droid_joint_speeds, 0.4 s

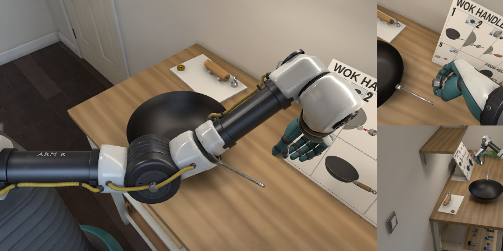R joints 69 47 51 40 -108 -3, 492 -583 185, -26 36 -90, 91 -23 -35, 26, tips 15 26 124, 21 66 126, 4 68 125, -12 61 122, -28 63 109. Torso joints 315. Base. Camera 34 -682 732, 53 42 -74, 59 -80 -3

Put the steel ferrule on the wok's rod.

[-0.62, 0.49, 0.13, 0.81, 0.13, 0.51, 0.88, 0.000, 0.000, 0.000, 0.000, 0.000, 0.000, 0.000, 0.000, 0.000, 0.000, 0.000, 0.000, 0.000, 0.000, 0.000, 0.000, 0.000, 0.000, 0.000]
